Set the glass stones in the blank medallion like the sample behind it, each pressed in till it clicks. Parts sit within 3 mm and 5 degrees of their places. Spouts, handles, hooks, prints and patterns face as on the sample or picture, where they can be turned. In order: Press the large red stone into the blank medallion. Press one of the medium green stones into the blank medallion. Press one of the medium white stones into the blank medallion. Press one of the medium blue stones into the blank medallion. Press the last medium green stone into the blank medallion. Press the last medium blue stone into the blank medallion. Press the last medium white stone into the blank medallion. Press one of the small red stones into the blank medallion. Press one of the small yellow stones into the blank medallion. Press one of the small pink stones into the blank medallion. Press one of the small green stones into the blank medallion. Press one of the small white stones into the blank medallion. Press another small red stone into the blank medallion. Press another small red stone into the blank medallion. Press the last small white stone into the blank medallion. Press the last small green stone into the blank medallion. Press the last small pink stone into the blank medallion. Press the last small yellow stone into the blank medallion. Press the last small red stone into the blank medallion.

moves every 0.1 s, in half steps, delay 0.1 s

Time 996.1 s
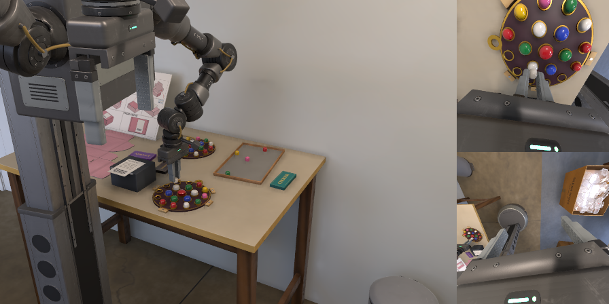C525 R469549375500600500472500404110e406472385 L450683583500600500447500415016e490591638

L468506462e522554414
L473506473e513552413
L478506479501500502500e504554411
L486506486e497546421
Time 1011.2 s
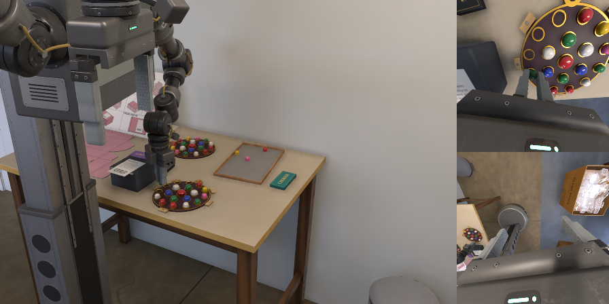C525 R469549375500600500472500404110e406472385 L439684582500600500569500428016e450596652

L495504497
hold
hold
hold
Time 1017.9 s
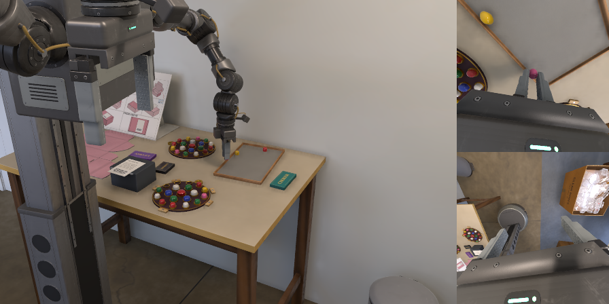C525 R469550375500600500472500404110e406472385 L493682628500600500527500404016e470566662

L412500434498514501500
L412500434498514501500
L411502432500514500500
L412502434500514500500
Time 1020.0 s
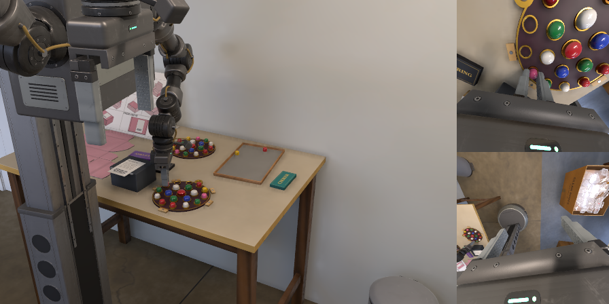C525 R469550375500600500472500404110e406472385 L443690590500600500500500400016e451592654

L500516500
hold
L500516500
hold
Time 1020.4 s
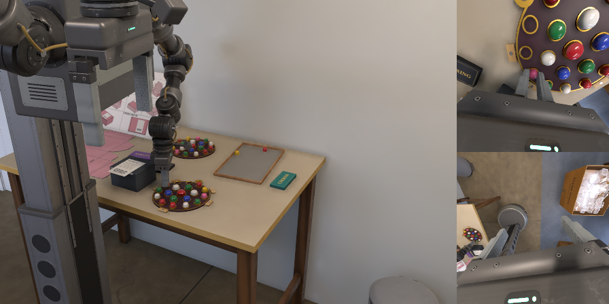C525 R468550374500600500472500404110e406472385 L443691590500600500500500400016e451592654

hold
L500508500
L500502500500500500510
L500500500
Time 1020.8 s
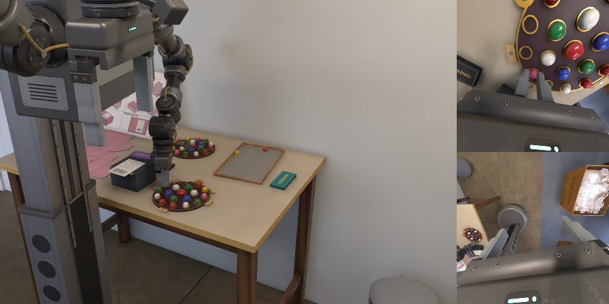C525 R469550375500600500472500404110e406472385 L443691590500600500500500400016e451593654

hold
hold
L499498498
hold
hold
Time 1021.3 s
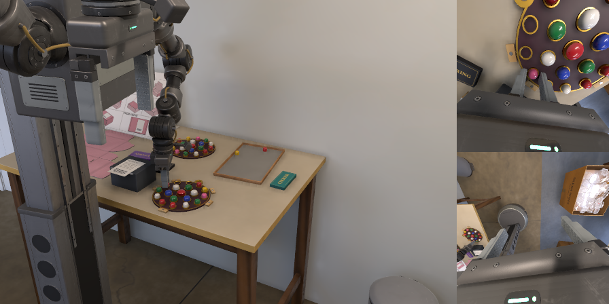C525 R469549375500600500472500404110e406472385 L443691590500600500500500400026e450593654

hold
L501482502
L505466506
L528470532500504500500
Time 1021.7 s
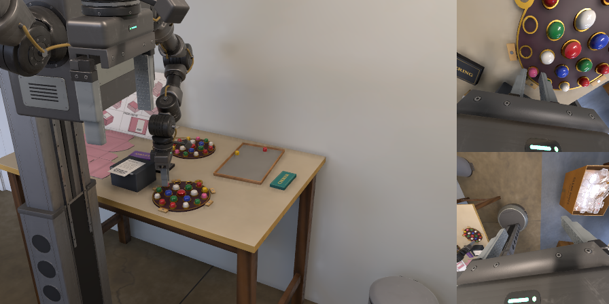C525 R469549375500600500472500404110e406472385 L443688590500600500500500400026e451592655

L552482556500510500500
L568490574500512500500
L574494582500512500500
L576496583500514500500
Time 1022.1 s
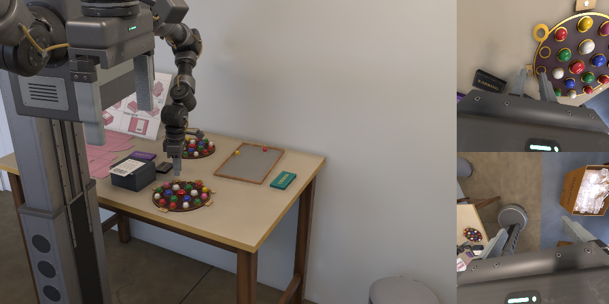C525 R469550375500600500472500404110e406472385 L455684603500600500493500400026e459580660

L576496583500514500500
L574498582500514500500
L576500583500514500500
L574500582500512500500
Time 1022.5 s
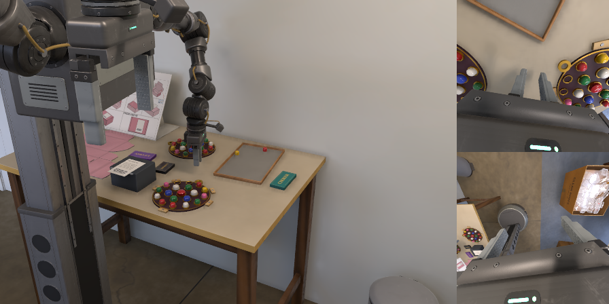C525 R469549375500600500472500404110e406472385 L471684621500600500483500402026e465567663

L573500583500512500500
L576502583500514500500
L574504582500514500500
L576504583500514500500
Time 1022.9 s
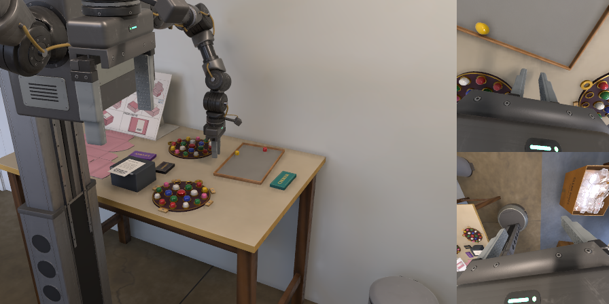C525 R469549375500600500472500404110e406472385 L488684639500600500473500404026e468560664

L573504580500514500500
L562508569502512499500
L550508554502508499500
L533506535
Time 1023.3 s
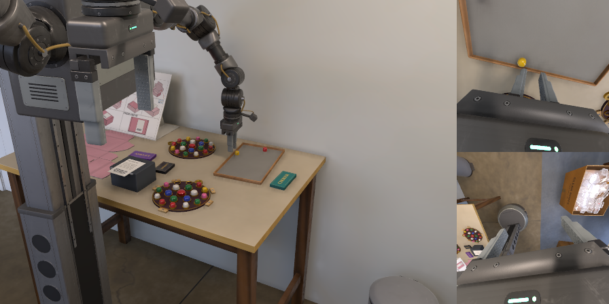C525 R469549375500600500472500404110e406472385 L502686655500600500464500407026e470562663

L516504518500502500500
L506502508
L501500502502502499500
hold
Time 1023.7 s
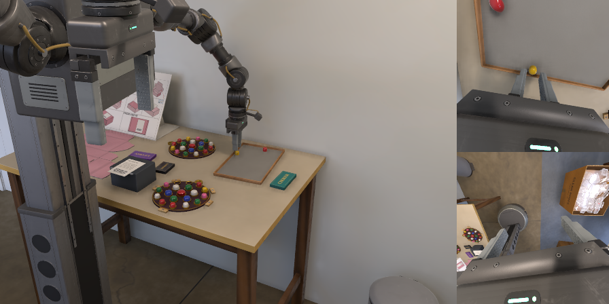C525 R469549375500600500472500404110e406472385 L506686659500600499462499407026e471565662

hold
L500514500
L500528500
L499526498
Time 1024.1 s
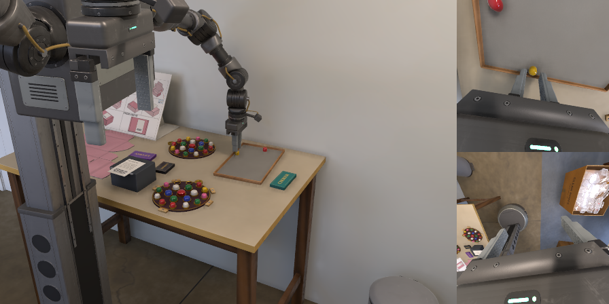C525 R469550375500600500472500404110e406472385 L506688659500600500462500408026e471566661

L500514500
hold
hold
L500498500500500500474
hold
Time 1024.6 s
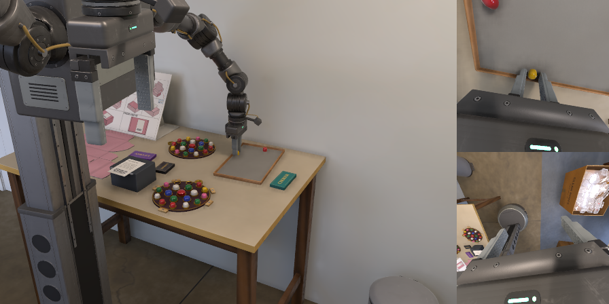C525 R469549375500600500472500404110e406472385 L506691659500600500462500408026e471570660

hold
hold
hold
hold
L499476498
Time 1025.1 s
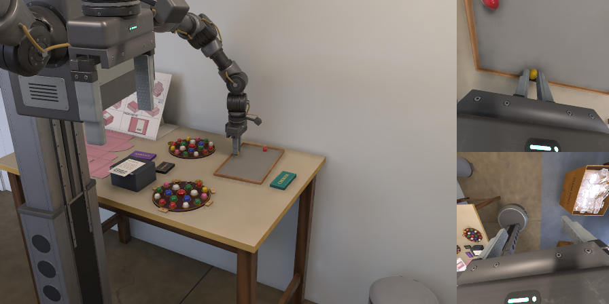C525 R469549375500600500472500404110e406472385 L506691659500600500462500408016e471570660

L495456494
L476460473
L455476446
L441486432
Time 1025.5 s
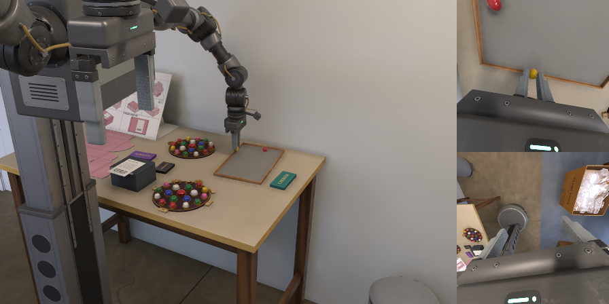C525 R469549375500600500472500404110e406472385 L504685656500600500462500408016e470562663

L438492427
L438496424
L437498423
L436500425
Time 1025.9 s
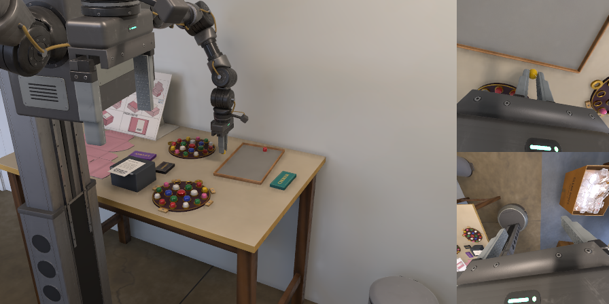C525 R469550375500600500472500404110e406472385 L491682641500600500462500408016e468559664

L436500425
L435500424
L435502424
L435502424
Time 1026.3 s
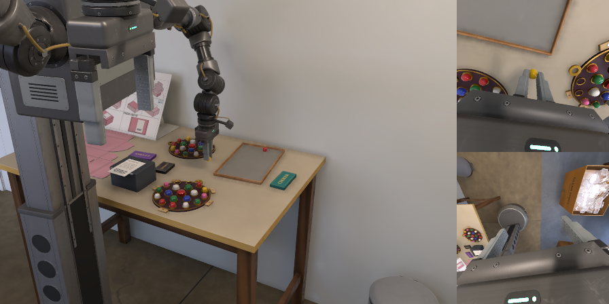C525 R469549375500600500472500404110e406472385 L476682624500600500462500408016e466563664

L438504424
L438506424
L436506425
L447506435
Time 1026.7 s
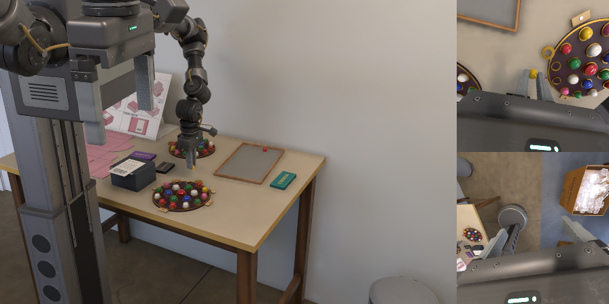C525 R469549375500600500472500404110e406472385 L462683608500600500462500408016e463574661

L459508451
L472508468
L485506484e501516492
L494502492e505508493
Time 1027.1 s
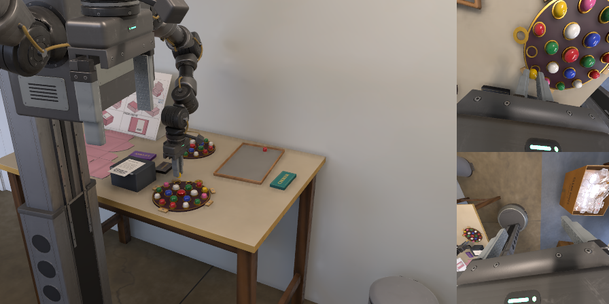C525 R469550375500600500472500404110e406472385 L453684597500600500462500408016e459584658

hold
hold
hold
L498516501
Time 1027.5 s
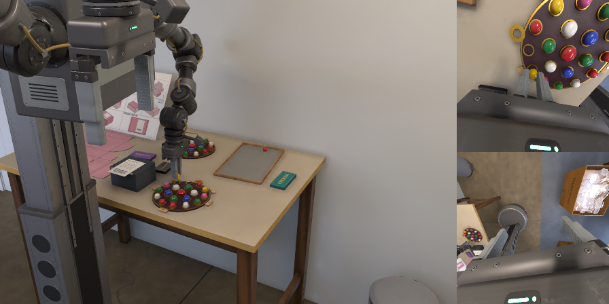C525 R469549375500600500472500404110e406472385 L452685595500600500462500408016e459585657

L498530501
L500530500
L500524500
L500518500
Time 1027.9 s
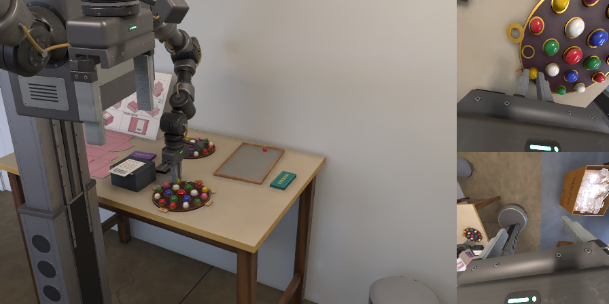C525 R469549375500600500472500404110e406472385 L452690596500600500462500408016e458587656

L500516500
hold
hold
hold
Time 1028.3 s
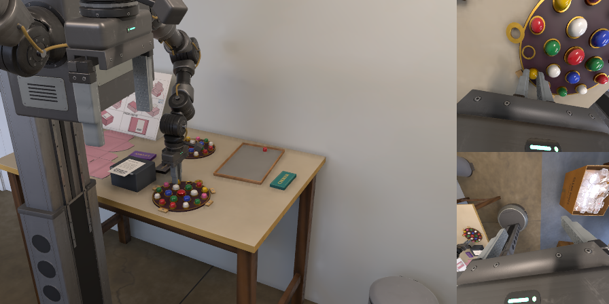C525 R468550374500600500472500404110e406472385 L452691596501600500462501408016e457588656

L502508499
L502502499498500501510
L502500499
L502500499500500500500
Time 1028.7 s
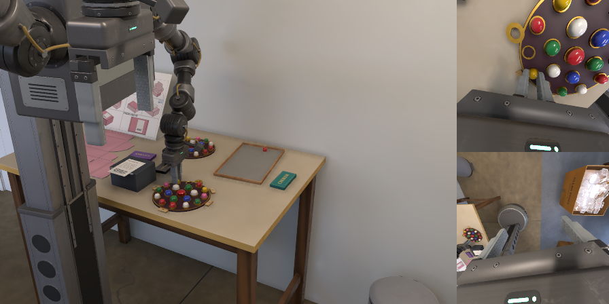C525 R469550375500600500472500404110e406472385 L452691596500600500462500408024e458588656

L499498498
hold
hold
hold
L501482502
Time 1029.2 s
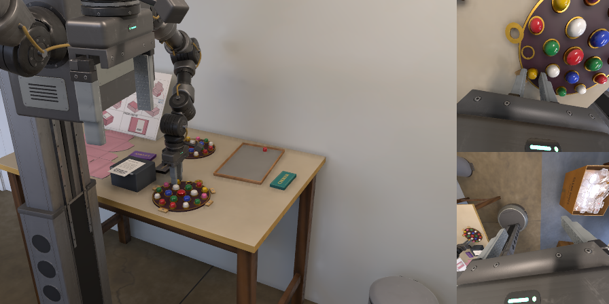C525 R469549375500600500472500404110e406472385 L452691595500600500462500408026e458588656

L507468505
L531472527
L556482548
L569488562
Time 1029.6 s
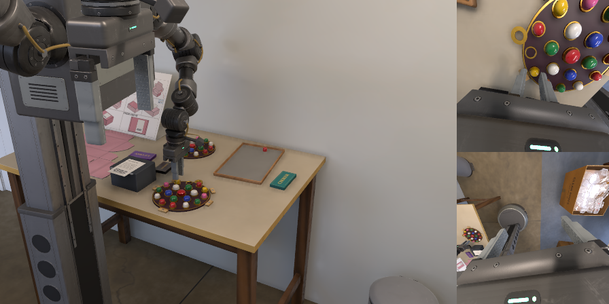C525 R469549375500600500472500404110e406472385 L455686598500600500462500408026e460583658

L576494567
L579496568
L577496569
L577496569
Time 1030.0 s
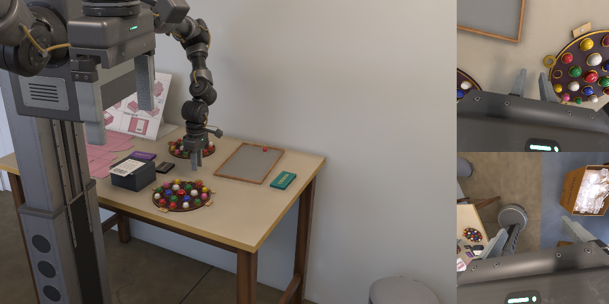C525 R469549375500600500472500404110e406472385 L471684612500600500462500408026e466572661

L577498569
L580500569
L579500568
L580500569
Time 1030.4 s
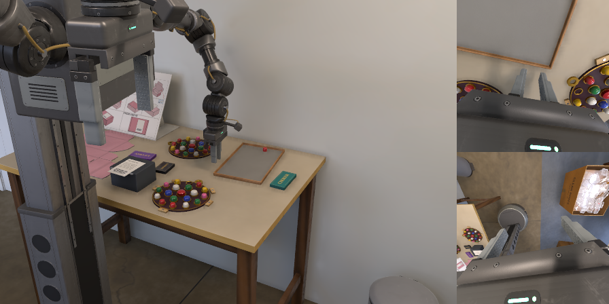C525 R469550375500600500472500404110e406472385 L488684627500600500462500408026e469565662

L577500569
L577502569
L577502569
L578502566
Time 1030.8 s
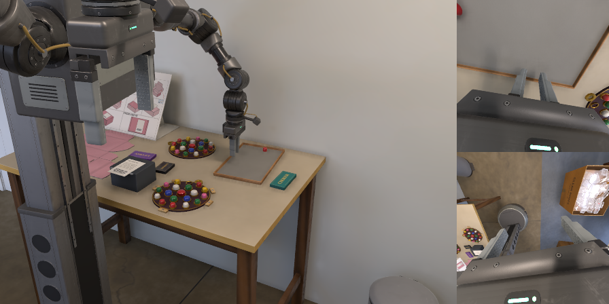C525 R469549375500600500472500404110e406472385 L506684642500600500462500408026e472566661

L578504566
L577506569
L574506569
L564506559
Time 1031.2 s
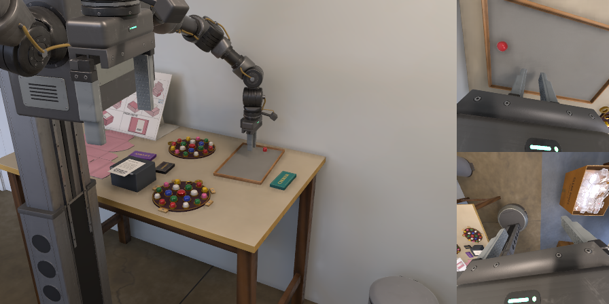C525 R469549375500600500472500404110e406472385 L523685657500600499462499408026e478573656

L551508546
L533506530
L518504516
L507502509
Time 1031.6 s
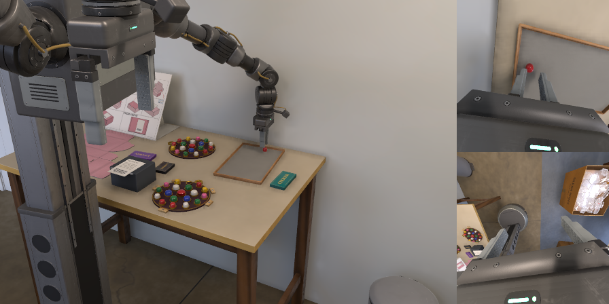C525 R469550375500600500472500404110e406472385 L534686667500600499462499408026e490580645

hold
hold
hold
L498514501
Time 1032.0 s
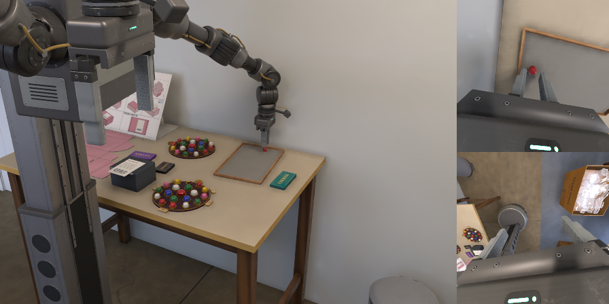C525 R469549375500600500472500404110e406472385 L535686668500600500462500408026e492581643

L498528501
L502524499
L502512499
hold
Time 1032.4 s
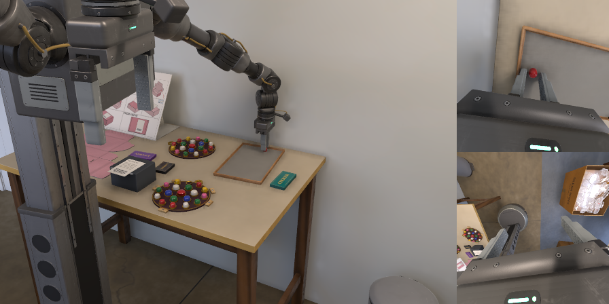C525 R469549375500600500472500404110e406472385 L535691668500600500462500408026e495585638

hold
L500500500500500500474
hold
hold
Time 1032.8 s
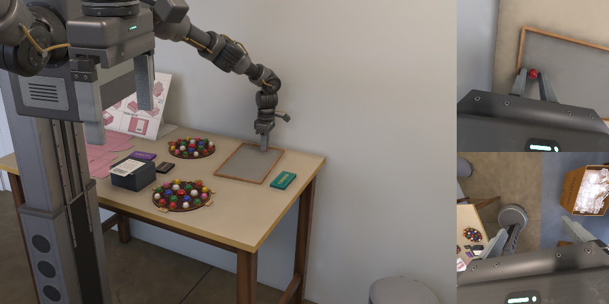C525 R469549375500600500472500404110e406472385 L535691668500600500462500408026e496585637

hold
hold
hold
hold
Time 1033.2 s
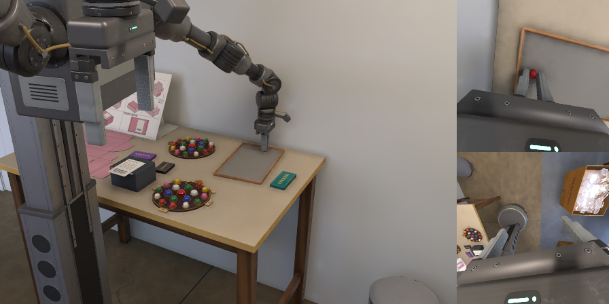C525 R469550375500600500472500404110e406472385 L535691668500600500462500408016e496585637

hold
hold
L497478500
L493458495
L474460480
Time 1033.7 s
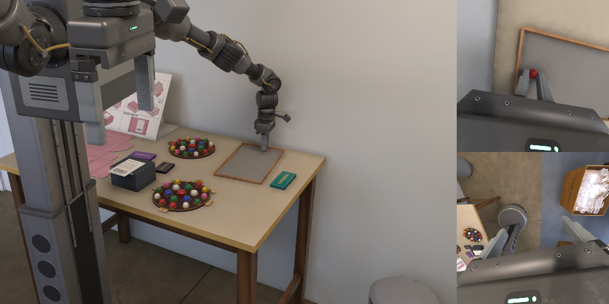C525 R469550375500600500472500404110e406472385 L535690668500600500462500408016e494584640

L455476456e429466566
L441484442
L433490431
L425494421
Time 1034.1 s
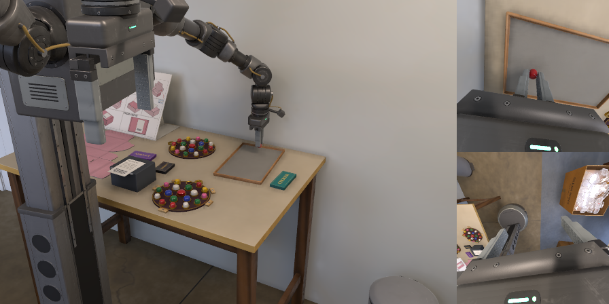C525 R468549375500600500472500404110e406472385 L527683660500600501462501408016e479575654

L423496421
L423498421
L421500422
L424500423
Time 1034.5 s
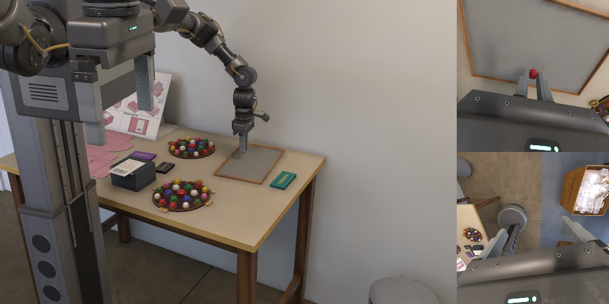C525 R469550375500600500472500404110e406472385 L510682643500600501462501408016e472568661

L424500423
L424502423
L424502423
L422502424
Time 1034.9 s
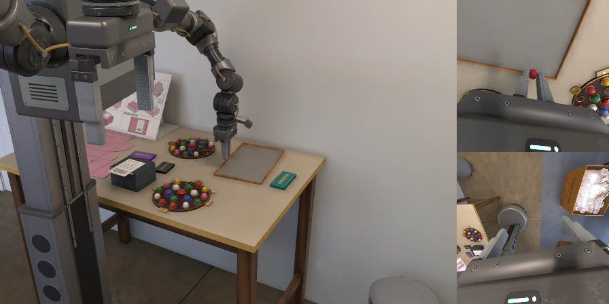C525 R469550375500600500472500404110e406472385 L493682626500600500462500408016e468567662

L422504424
L424504423
L423506425
L431508432
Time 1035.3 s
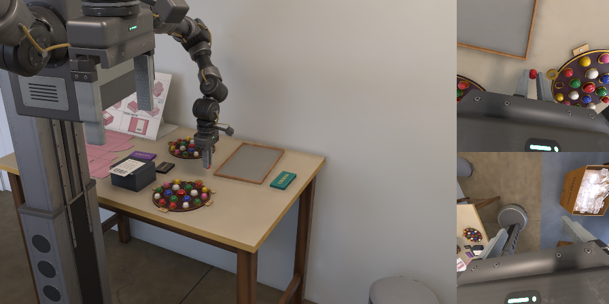C525 R469549375500600500472500404110e406472385 L476683610500600500462500408016e465575660

L443508443
L461506460
L477504477
L490504490
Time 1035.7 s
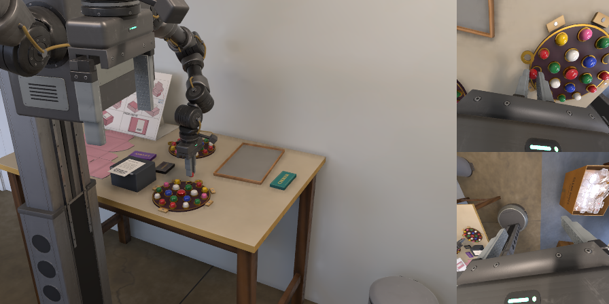C525 R469550375500600500472500404110e406472385 L464684597500600500462500408016e461585657

L496502495
hold
hold
L500502500
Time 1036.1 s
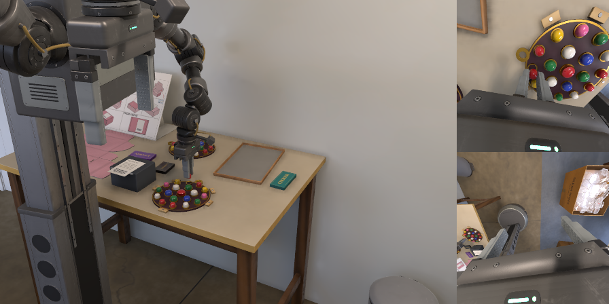C525 R469549375500600500472500404110e406472385 L463685596500600500462500408016e460586656

L500516503
L498530501
L500530500
L501522502
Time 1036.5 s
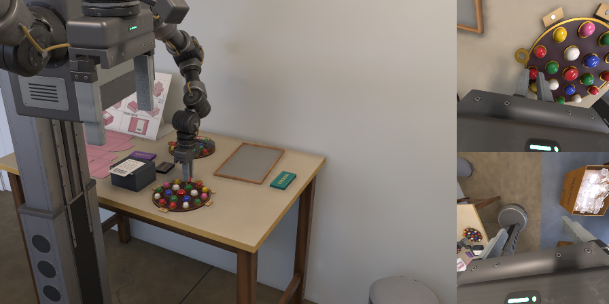C525 R469550375500600500472500404110e406472385 L462689596500600500462500408016e459588655

L500518500
L499516498
hold
L499516498
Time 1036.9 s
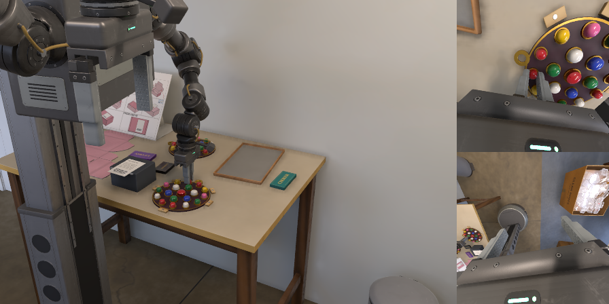C525 R468550374500600500472500404110e406472385 L463691596501600500462501408016e458589655

hold
hold
L499508498
L499500498498500501510
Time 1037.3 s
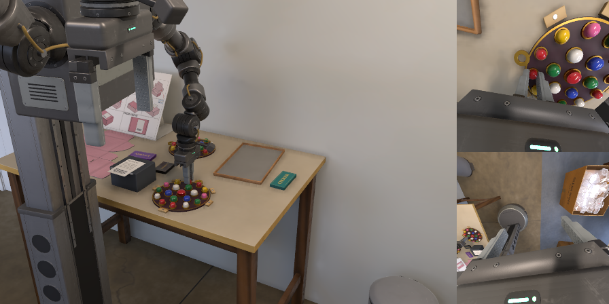C525 R468550374500600500472500404110e406472385 L463691596501600500462501408016e458589655

hold
hold
L500498500
hold
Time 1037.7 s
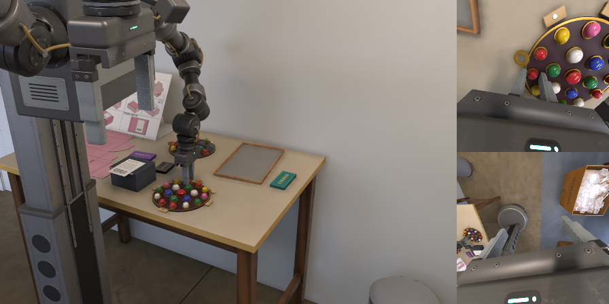C525 R469549375500600500472500404110e406472385 L463691596500600500462500408026e458589655

hold
hold
L500484500
L502468499500500500540
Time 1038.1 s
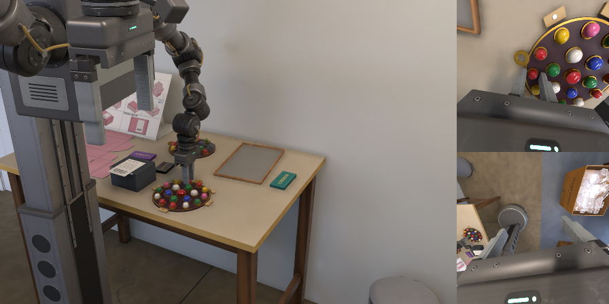C525 R469549375500600500472500404110e406472385 L463690596500600500462500408026e458589655

L511466494500500500540
L523466490500500500540
L534458486501500502540
L545450483501500502540
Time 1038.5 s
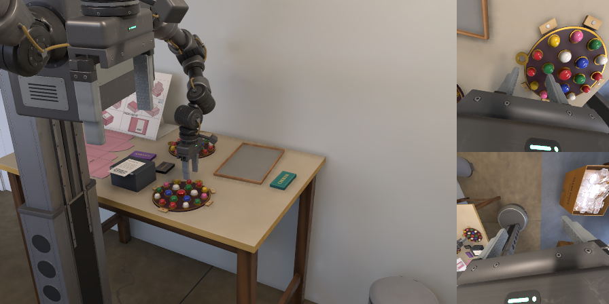C525 R468549375500600500472500404110e406472385 L466682594500600500462500408062e462587655

L552444479500500500540
L554440478500500500528e569498471
L554436478e585484469
L551434480e588468469
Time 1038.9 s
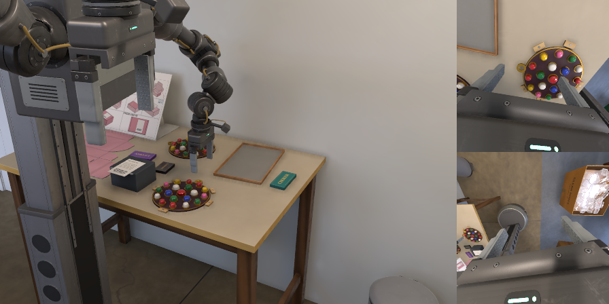C525 R469550375500600500472500404110e406472385 L477669590500600499462500408110e474586651

L539440485e576460473
L525452490e562458479
L515466496e542466485
L507480499e523478490
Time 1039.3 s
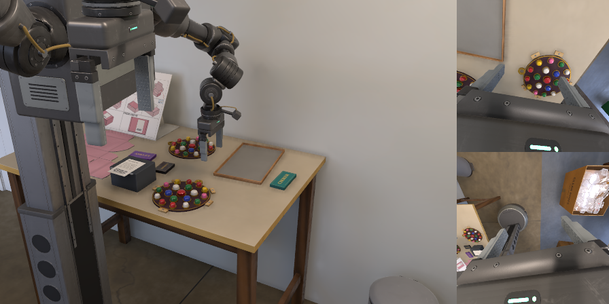C525 R469550375500600500472500404110e406472385 L485657587500600500462500408110e491578646

L500492500
hold
hold
hold
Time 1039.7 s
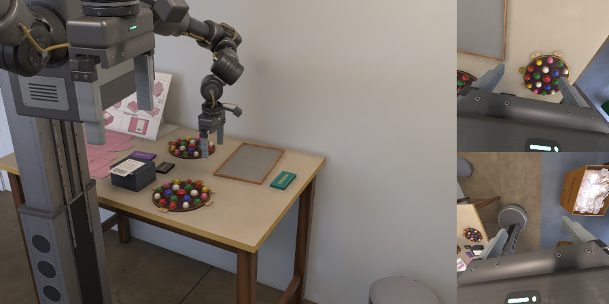C525 R469549375500600500472500404110e406472385 L485656587500600500462500408110e494575645

hold
hold
L500500500
hold
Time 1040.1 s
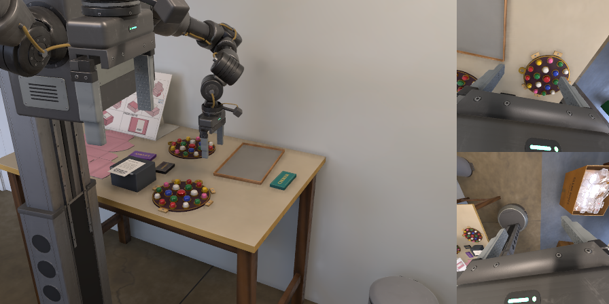C525 R469550375500600500472500404110e406472385 L485656587500600500462500408110e493575645

hold
hold
hold
hold
